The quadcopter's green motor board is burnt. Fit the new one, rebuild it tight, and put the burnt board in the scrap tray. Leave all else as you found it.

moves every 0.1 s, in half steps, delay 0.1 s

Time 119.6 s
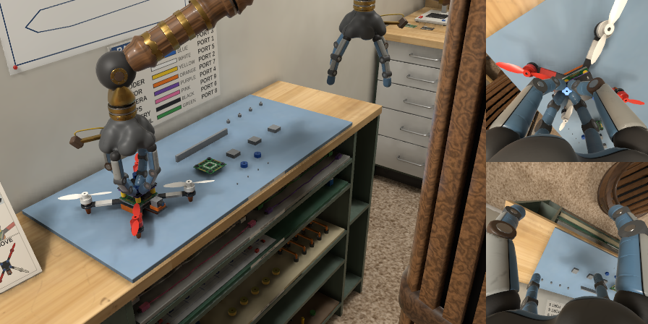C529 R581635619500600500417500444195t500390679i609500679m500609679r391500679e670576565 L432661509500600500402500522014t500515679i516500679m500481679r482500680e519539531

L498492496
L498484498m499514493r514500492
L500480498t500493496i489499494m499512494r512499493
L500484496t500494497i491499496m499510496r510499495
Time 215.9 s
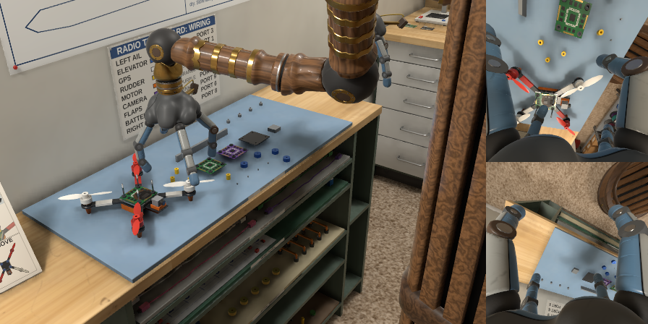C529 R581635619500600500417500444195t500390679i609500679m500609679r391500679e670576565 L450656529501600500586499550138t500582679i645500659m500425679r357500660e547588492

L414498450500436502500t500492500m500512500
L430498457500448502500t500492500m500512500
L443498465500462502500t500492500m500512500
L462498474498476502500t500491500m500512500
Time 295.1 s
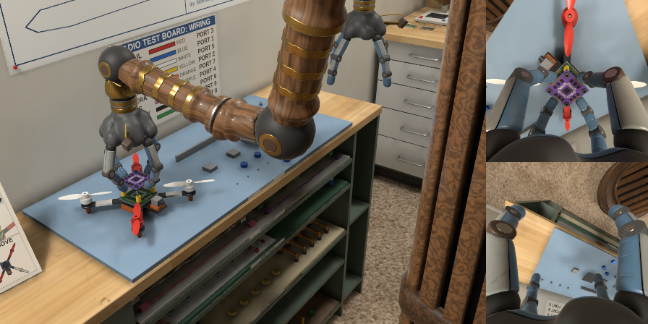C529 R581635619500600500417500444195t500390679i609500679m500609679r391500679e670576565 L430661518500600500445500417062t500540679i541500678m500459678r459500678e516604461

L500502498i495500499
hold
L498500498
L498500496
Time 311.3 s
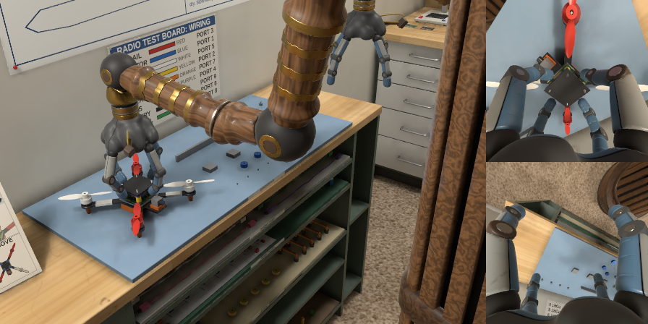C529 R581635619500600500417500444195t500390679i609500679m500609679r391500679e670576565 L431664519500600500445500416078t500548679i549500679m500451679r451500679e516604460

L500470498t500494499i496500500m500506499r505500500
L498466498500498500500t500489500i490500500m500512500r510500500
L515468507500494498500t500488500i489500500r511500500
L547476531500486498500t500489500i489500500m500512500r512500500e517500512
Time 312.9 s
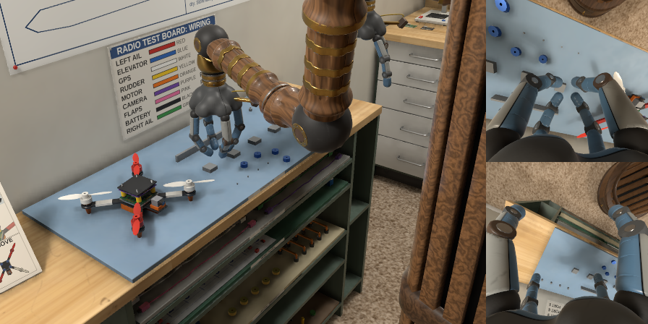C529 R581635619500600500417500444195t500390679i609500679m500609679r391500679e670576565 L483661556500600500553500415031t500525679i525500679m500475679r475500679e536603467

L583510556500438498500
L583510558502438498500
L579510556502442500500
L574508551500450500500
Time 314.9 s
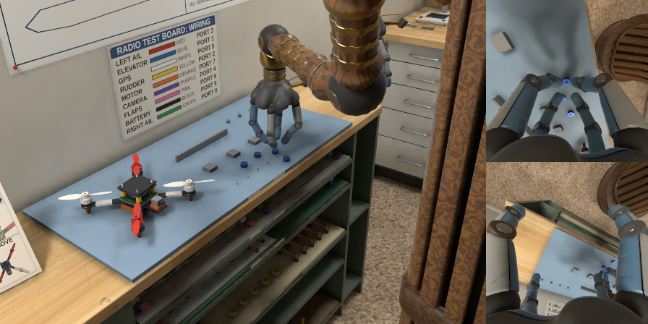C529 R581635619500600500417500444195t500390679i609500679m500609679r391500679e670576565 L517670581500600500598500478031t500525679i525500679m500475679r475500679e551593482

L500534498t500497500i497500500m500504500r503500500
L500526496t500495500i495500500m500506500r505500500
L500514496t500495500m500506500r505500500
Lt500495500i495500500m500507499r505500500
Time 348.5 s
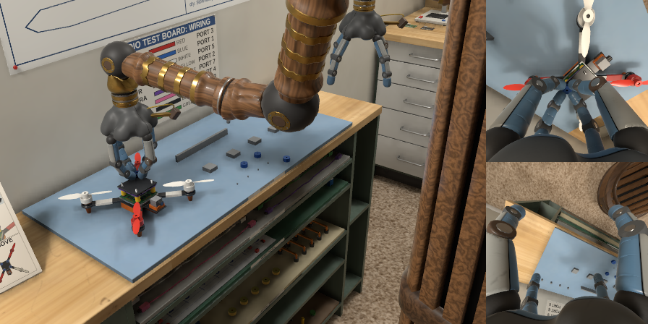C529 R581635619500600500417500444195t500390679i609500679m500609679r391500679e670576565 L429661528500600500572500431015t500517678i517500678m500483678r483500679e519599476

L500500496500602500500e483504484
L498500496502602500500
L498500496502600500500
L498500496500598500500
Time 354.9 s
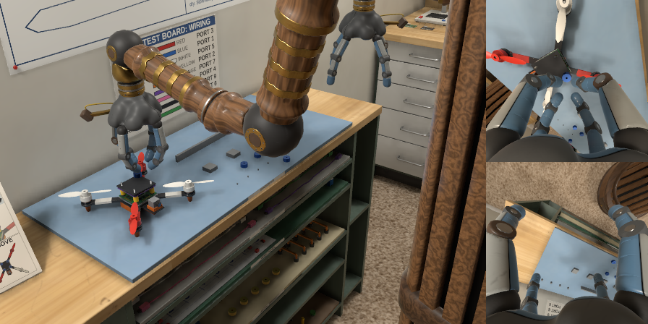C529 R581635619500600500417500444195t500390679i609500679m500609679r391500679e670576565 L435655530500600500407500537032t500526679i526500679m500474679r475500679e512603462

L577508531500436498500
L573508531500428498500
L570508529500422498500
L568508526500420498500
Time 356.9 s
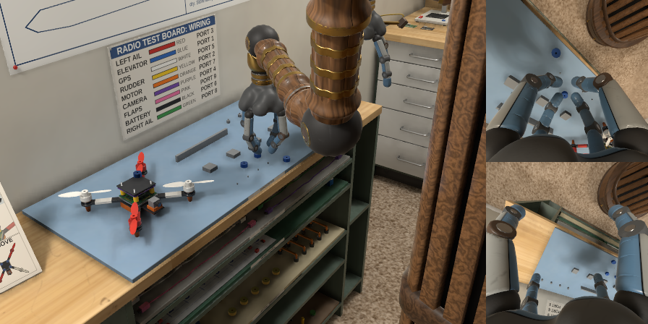C529 R581635619500600500417500444195t500390679i609500679m500609679r391500679e670576565 L513665564500600500584500446032t500526679i526500679m500474679r475500679e540603464

L552506521502450500500
L537504513500468498500
L523502508500484498500
L512498503502494500500
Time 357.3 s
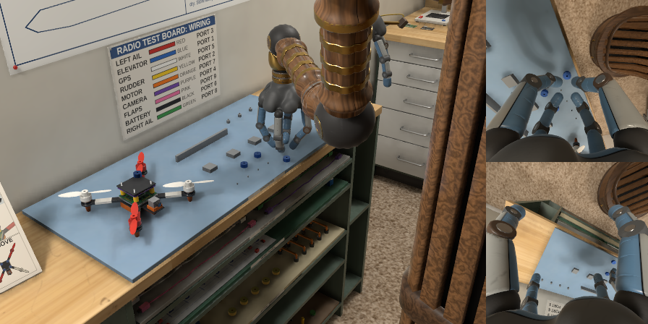C529 R581635619500600500417500444195t500390679i609500679m500609679r391500679e670576565 L523666569500600500597500475032t500526679i526500679m500474679r475500679e544602466

L504498498502498500500
hold
hold
hold
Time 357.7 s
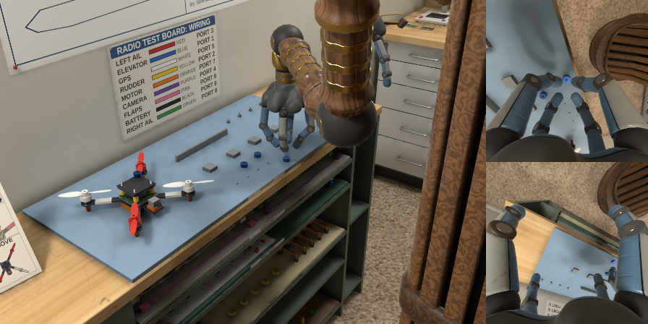C529 R581635619500600500417500444195t500390679i609500679m500609679r391500679e670576565 L525666569500600500598500478032t500526679i526500679m500474679r475500679e544602466

hold
L500504498
L500510500
L500522500
L500530498
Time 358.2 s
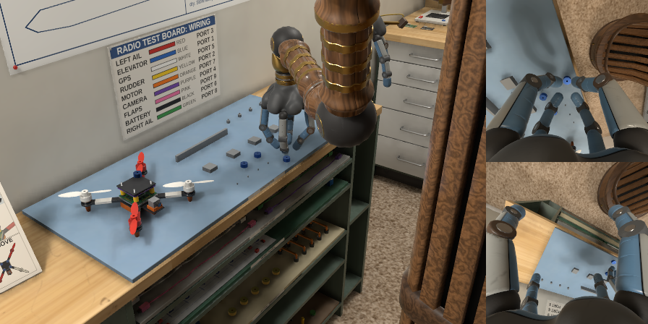C529 R581635619500600500417500444195t500390679i609500679m500609679r391500679e670576565 L525668570500600500597500478032t500526679i526500679m500474679r475500679e544602467

L500534498
L500534498t500497500i497500500m500502500r503500500
L500524498t500494500i495500500m500505500r505500500
L500514496i495500500
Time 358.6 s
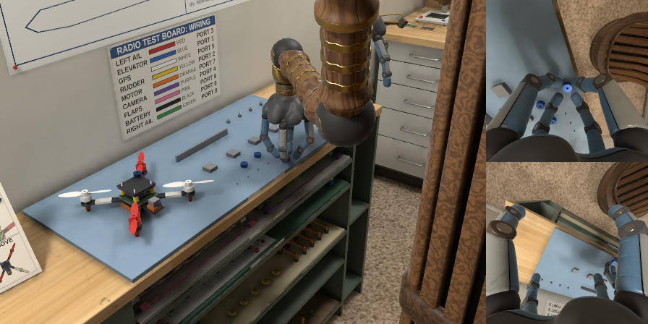C529 R581635619500600500417500444195t500390679i609500679m500609679r391500679e670576565 L525676570500600500597500478027t500523679i524500679m500476679r477500679e544602467

Lt500494500i495500500m500505500r505500500
Lt500494500i495500500m500505500r505500500
Lt500494500i495500500m500505500r505500500
Lt500498500i494500500m500503500r506500500
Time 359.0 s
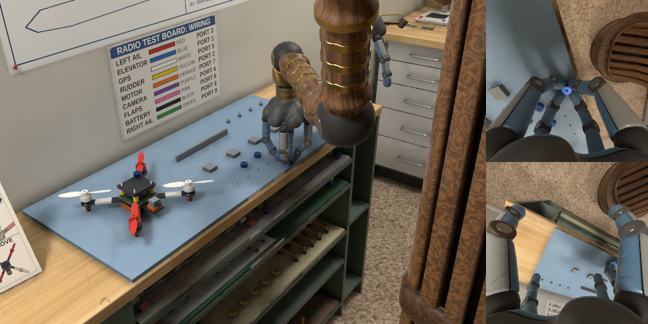C529 R581635619500600500417500444195t500390679i609500679m500609679r391500679e670576565 L525677570500600500597500478017t500517680i518500679m500481680r481500680e544602467

Lt500497499i498500499m500503499r503500499
L498500498t500494497i494500496m500507496r507500496
Lt500491495i489500493m500512493r511500493
Lt500490494i487500493m500513493r513500492
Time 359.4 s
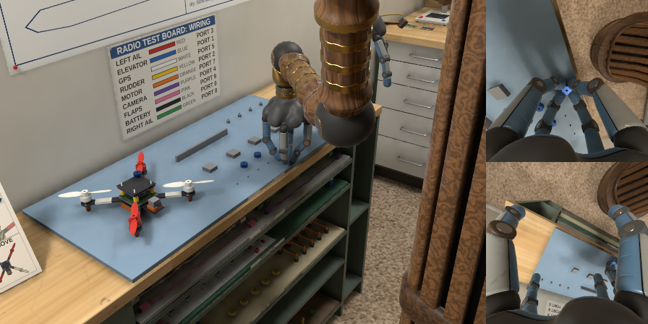C529 R581635619500600500417500444195t500390679i609500679m500609679r391500679e670576565 L525677570500600500597500478015t500516680i517500679m500481679r482500680e544602467

hold
hold
L500494496
L500490496
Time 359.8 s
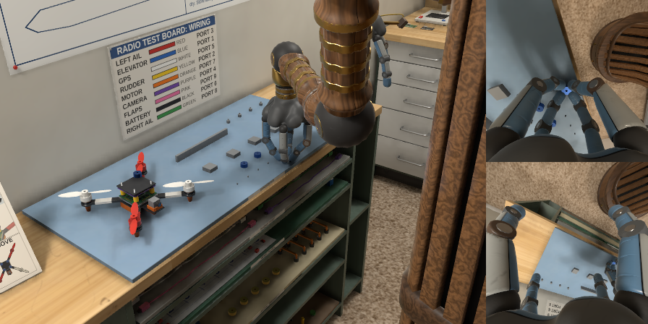C529 R581635619500600500417500444195t500390679i609500679m500609679r391500679e670576565 L525677570500600500597500478014t500515679i517500679m500482679r483500679e544602467

L500484498
L498478498500498500500
L493462493500490500500
L483452486500480500500
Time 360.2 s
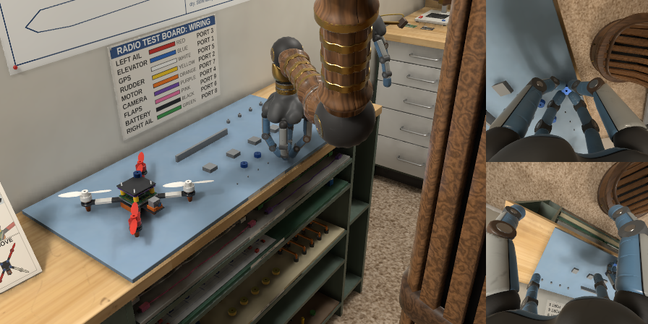C529 R581635619500600500417500444195t500390679i609500679m500609679r391500679e670576565 L524673570500600500598500479014t500515679i517500679m500482679r483500679e544602467

L460462474500466500500
L439478462498452500500
L424486453498434498500e491506485
L418486450500418498500e493506485
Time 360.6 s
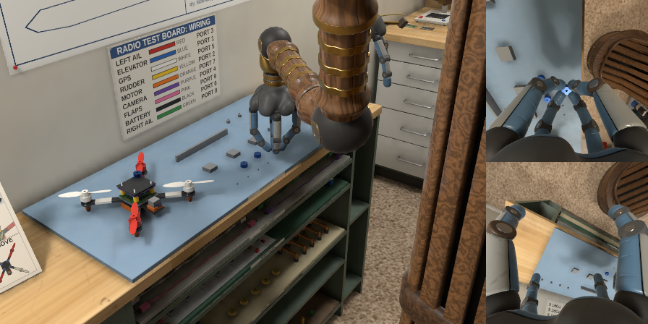C529 R581635619500600500417500444195t500390679i609500679m500609679r391500679e670576565 L512665563501600501599499517014t500515679i517500679m500482679r483500679e541604462

L418486448500410500500
L417488446498406502500
L417486446498404500500
L416486448498404500500
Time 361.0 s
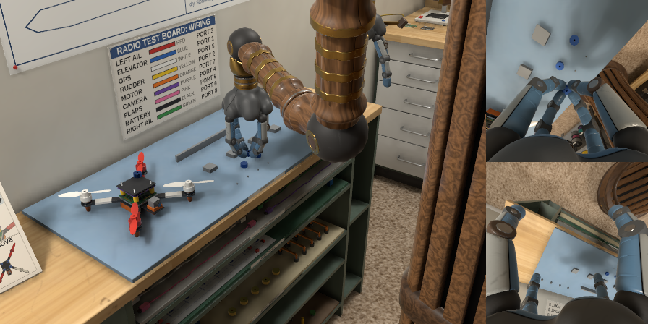C529 R581635619500600500417500444195t500390679i609500679m500609679r391500679e670576565 L496663553501600501570499571014t500515679i517500679m500482679r483500679e539605459

L414486448498404500500
L416486448498402500500e503496512
L416486448500402502500e506494521
L416486448498404502500
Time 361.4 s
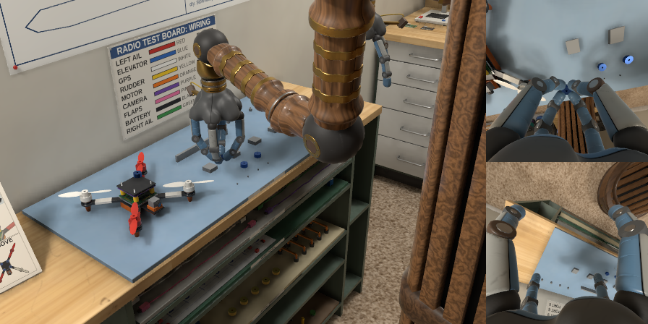C529 R581635619500600500417500444195t500390679i609500679m500609679r391500679e670576565 L475660541501600501494499600014t500515679i517500679m500482679r483500679e538605459

L416486448498404502500
L418486448498408502500
L422486453500418502500e519470574
L428488457500428502500e531454601
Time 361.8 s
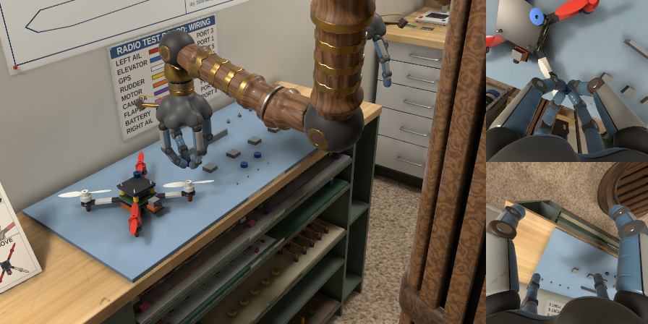C529 R581635619500600500417500444195t500390679i609500679m500609679r391500679e670576565 L457657531501600501432500573014t500515679i517500679m500482679r483500679e540602469

L445492465498446502500e521450596
L456494472498462502500e507458575
L470496479498478502500e501470552
L481498486498490502500e499480534
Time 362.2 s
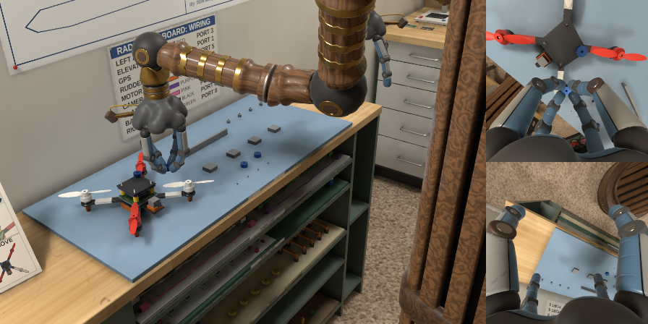C529 R581635619500600500417500444195t500390679i609500679m500609679r391500679e670576565 L447656525501600501412501548014t500515679i517500679m500482679r483500679e543593486

L491498493e498490518
L496498498500500502500e499496508
Le501494510
Le504488516
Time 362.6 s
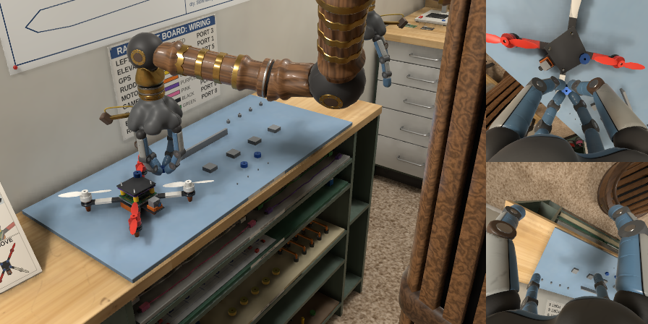C529 R581635619500600500417500444195t500390679i609500679m500609679r391500679e670576565 L446656524501600501411500546014t500515679i517500679m500482679r483500679e544592488

Le504484520
Le504484520
hold
hold
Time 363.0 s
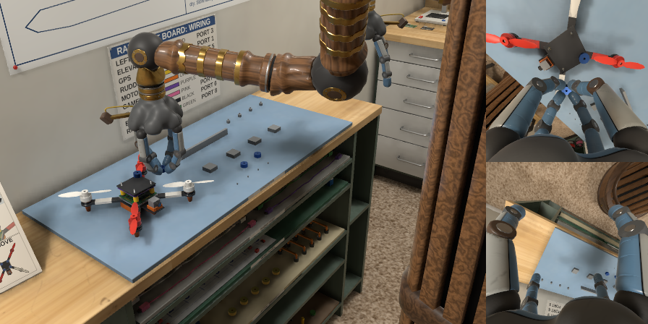C529 R581635619500600500417500444195t500390679i609500679m500609679r391500679e670576565 L446656524500600501411500547014t500515679i517500679m500482679r483500679e545589491

hold
L495498491500492500500e500482524
L489500487500480500500e502464548
L480500480500466500500e494448568
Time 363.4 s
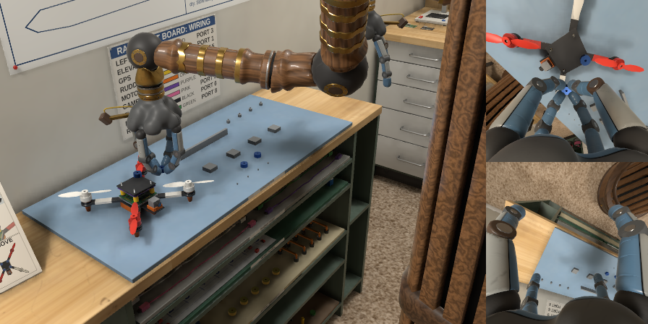C529 R581635619500600500417500444195t500390679i609500679m500609679r391500679e670576565 L445656523500600501408500540014t500515679i517500679m500482679r483500679e545585496

L469500471500456500500m499513493r511500494e483436577
L461500464498454500500e469430575
L458500460498458502500e457422578
L458500460498466502500e449426570
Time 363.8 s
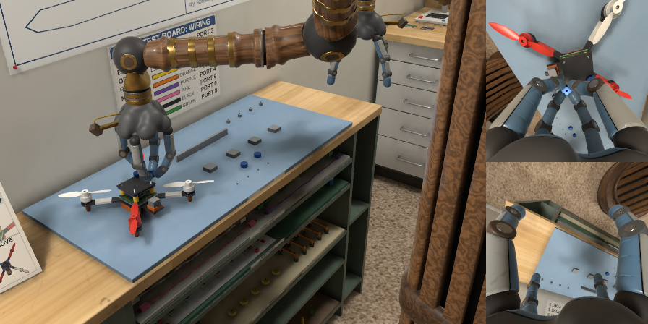C529 R581635619500600500417500444195t500390679i609500679m500609679r391500679e670576565 L438656517501600501401501512014t500515679i517500679m499482679r483500679e542575508

L460498460498476502500e448450543
L469504467498486502500e458474520
L482512480e473486510
L493516491e481490508
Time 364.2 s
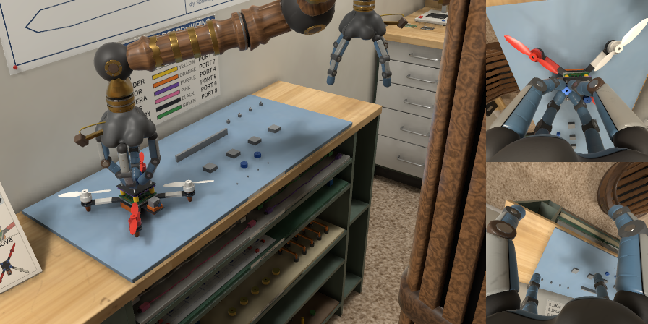C529 R581635619500600500417500444195t500390679i609500679m500609679r391500679e670576565 L431657511501600500400501497014t500515679i517499679m499482679r483500679e532563519

L498512496500500500500e487488509
L500506496e489484511
L500502498e489482511
L498502498e491486509
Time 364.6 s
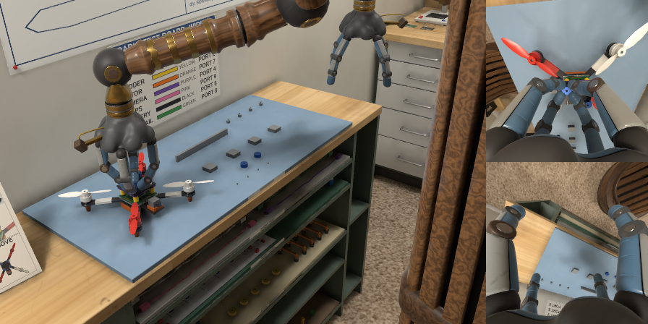C529 R581635619500600500417500444195t500390679i609500679m500609679r391500679e670576565 L430660510501600500400501497014t500515679i517499679m499482679r483500679e529560521

hold
hold
hold
hold
L500502496e494492503
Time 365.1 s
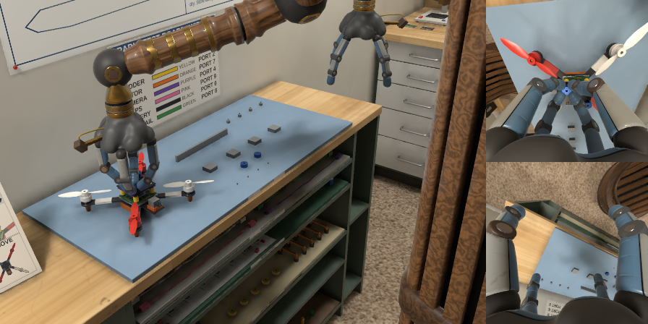C529 R581635619500600500417500444195t500390679i609500679m500609679r391500679e670576565 L430660510500600500400500497014t500515679i517499679m499482679r483500679e528559522

L500506496500506500500e487484509
L498504498500534500500e491492505
L500502498500566500500t500492496i489501494m501514493r512500494
L500500498502586500500
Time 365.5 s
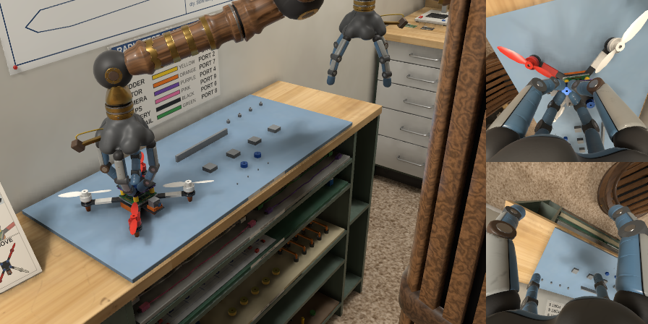C529 R581635619500600500417500444195t500390679i609500679m500609679r391500679e670576565 L430661510500600500401500514014t500515679i517499679m499482679r483500679e527557523

L500500498502598500500
L500502498502606500500
L500502498502608500500
L500502498502608500500
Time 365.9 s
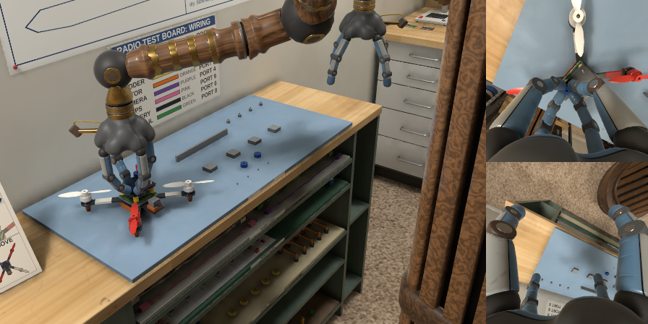C529 R581635619500600500417500444195t500390679i609500679m500609679r391500679e670576565 L430661510500600500446500584014t500516679i517500679m500482679r483500679e532571513

L500502498502610500500
L500502498502610500500
L500502496502608500500
L500502496502608500500
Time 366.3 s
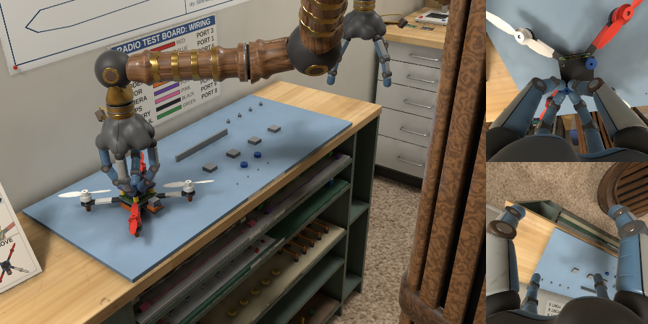C529 R581635619500600500417500444195t500390679i609500679m500609679r391500679e670576565 L430661510500600500516500599014t500516679i517500679m500482679r483500679e534580504

L500502496502608500500
L500502496502608500500
L500502496502608498500
L500502496500608498500e478536438
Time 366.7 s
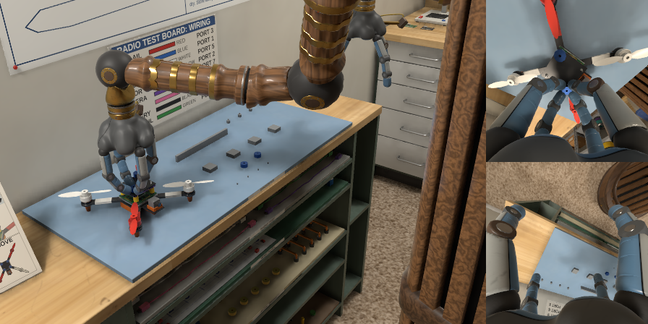C529 R581635619500600500417500444195t500390679i609500679m500609679r391500679e670576565 L431661510500600500583501555014t500516679i517500679m500482679r483501679e533592488

L500502496502608500500
L500500496502608500500
L499500494502608498500
L499502494502608498500e474516457
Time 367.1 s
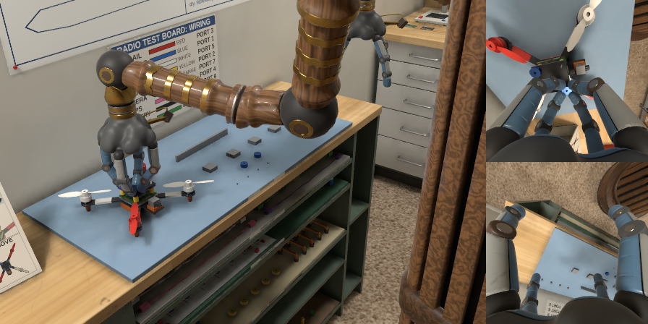C529 R581635619500600500417500444195t500390679i609500679m500609679r391500679e670576565 L431661510500600499597500476014t500516679i517500679m500482679r483501679e528600473

L498502496502606500500
L498502496502602500500
L498502496500602500500
L498502496500602500500e484506482
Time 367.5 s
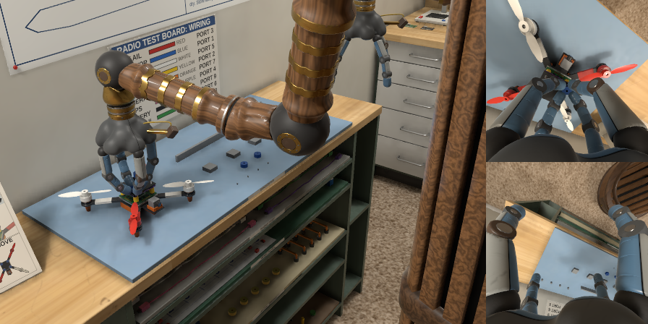C529 R581635619500600500417500444195t500390679i609500679m500609679r391500679e670576565 L431661510500600500542500409014t500516679i517500679m500482679r483501679e522604462

L498500496502600500500
L498500496502598500500
L498502496500598500500
L498502498500598500500
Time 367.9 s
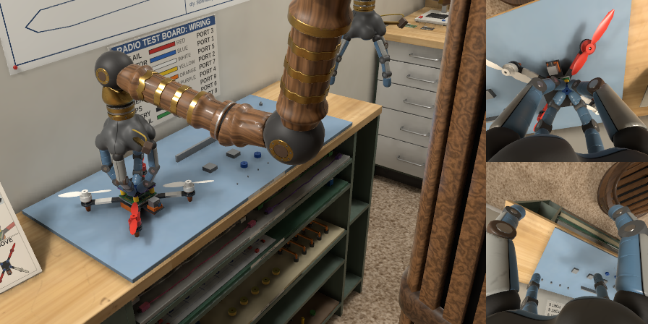C529 R581635619500600500417500444195t500390679i609500679m500609679r391500679e670576565 L431661510500600500468500405014t500516679i517500679m500482679r483501679e519606457

L498500498502598500500
L498500498502598500500e492498499
L498502498500594500500
L498502498500586500500
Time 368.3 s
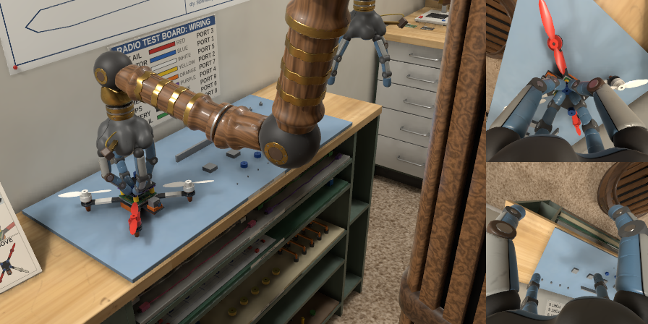C529 R581635619500600500417500444195t500390679i609500679m500609679r391500679e670576565 L430661510500600500412500452014t500516679i517500679m500482679r483501679e518606455

L498500498502582500500
L498500498502588500500
L498502498502592502500i490501495m500512494r511499495
L500500498500570502500t500496498i495501498m500505497r505500498
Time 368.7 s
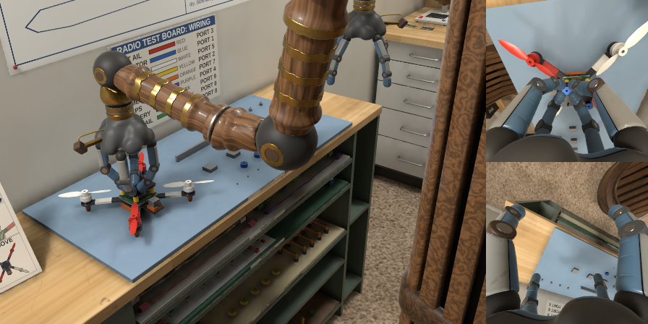C529 R581635619500600500417500444195t500390679i609500679m500609679r391500679e670576565 L430661510501600500400501508014t500516679i517500679m500482679r483500679e517606454

L500498498500534500500t500501500i501500500m501500500r500501500
L498500498500510500500t500501500m500499500r499500500
Lt500502500i502500500m500498500r498500500
Lt500502500i502500500m500498500r498500500
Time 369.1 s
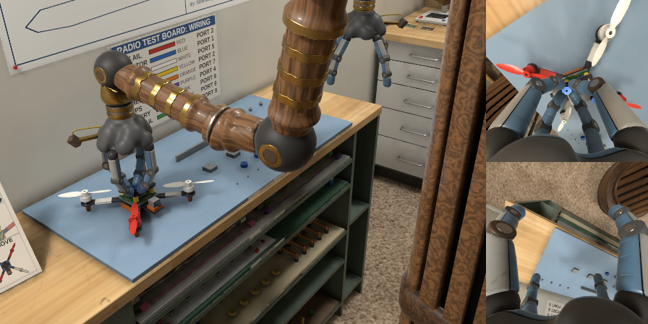C529 R581635619500600500417500444195t500390679i609500679m500609679r391500679e670576565 L430661510500600500405500532018t500518680i519500679m499480680r481501680e516606453

Lt500504499i504500499m500497499r496500499
Lt500506499i505500499m500495499r495499499
L500498498i504500500r496499500
L500498498502490500500m500498500
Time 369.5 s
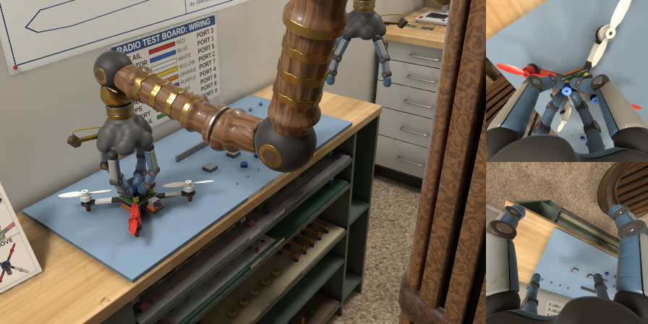C529 R581635619500600500417500444195t500390679i609500679m500609679r391500679e670576565 L430661510500600500405500531028t500523679i523500678m499476678r477500679e516606453

L500498498502454500500
L500500496500420498500
L500500498500404498500t500499500
L500500498500402500500
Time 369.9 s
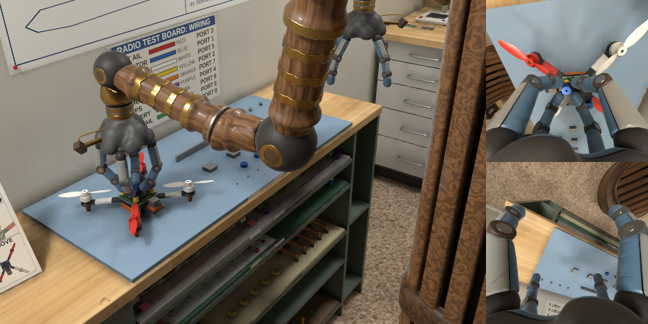C529 R581635619500600500417500444195t500390679i609500679m500609679r391500679e670576565 L430661510500600501402501481029t500524679i524500679m499476679r476500679e517606454

L500498498498402500500e506498519
L500498496500402500500
L502500498500402500500
L500500498500402498500
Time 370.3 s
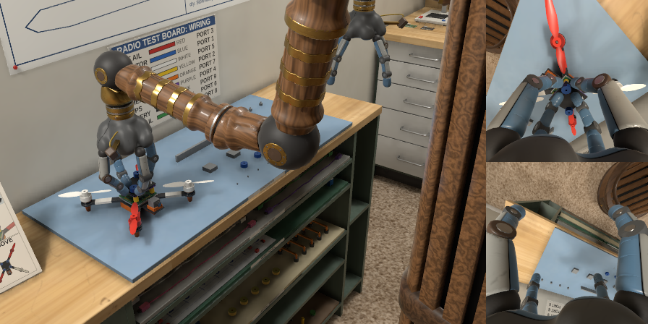C529 R581635619500600500417500444195t500390679i609500679m500609679r391500679e670576565 L430661510500600501434500425028t500523679i524500679m499476679r476500679e518606455

L500500498500402498500e508492527
L500500496500402500500
L502498498498402500500
L500498496500402498500
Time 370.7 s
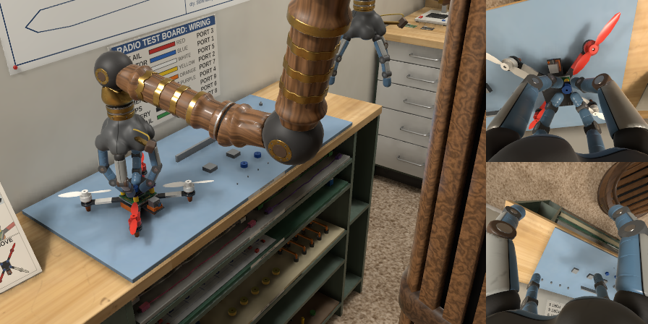C529 R581635619500600500417500444195t500390679i609500679m500609679r391500679e670576565 L430661510500600500512500401028t500523679i524500679m499476679r476500679e520605459

L500498498500402498500e511492531
L500500496500400500500
L502500498500398500500
L500498498498396500500e514486543
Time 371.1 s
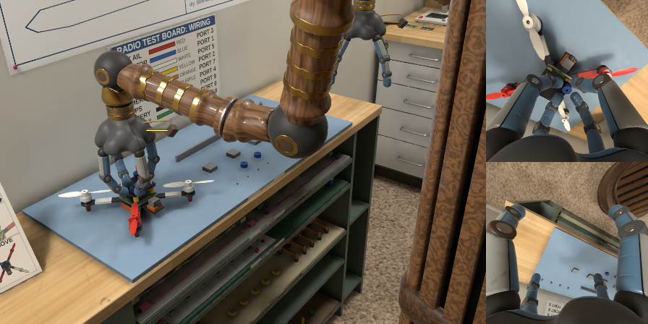C529 R581635619500600500417500444195t500390679i609500679m500609679r391500679e670576565 L430661510500600501578500437028t500523679i524500679m499476679r476500679e523604463

L500498498500394498500
L500500498500392500500e519478554
L500500496498392500500
L502498498498392500500
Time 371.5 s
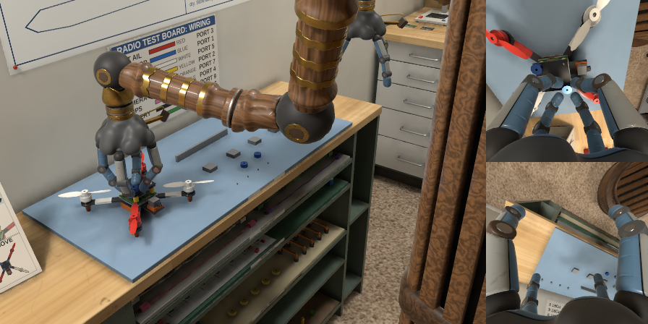C529 R581635619500600500417500444195t500390679i609500679m500609679r391500679e670576565 L430661510500600501600500504028t500523679i524500679m499476679r476500679e526601471

L500498498500392500500e520466570
L500498498500392500500
L500498498498392500500
L498498498498392500500
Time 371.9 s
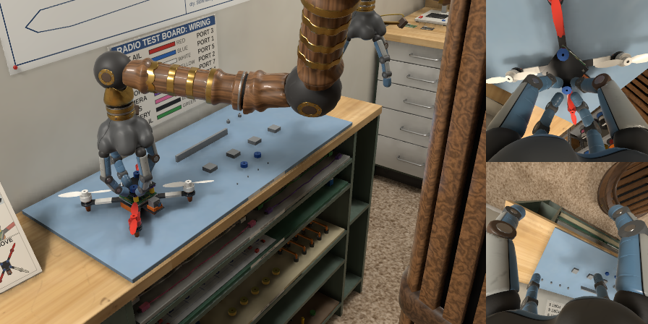C529 R581635619500600500417500444195t500390679i609500679m500609679r391500679e670576565 L431661510501600501557499582028t500523679i524500679m499476679r476500679e532592488

L498498498498392500500
L498498498498392500500
L498498498498392500500
L498498498498392502500
